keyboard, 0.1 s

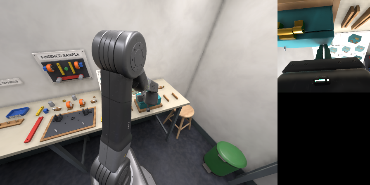R 19 498 596, -26 56 78, -95 2 -32, 5. Base. Camera 613, 0 61 79, 100 0 0

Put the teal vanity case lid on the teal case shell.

> x5
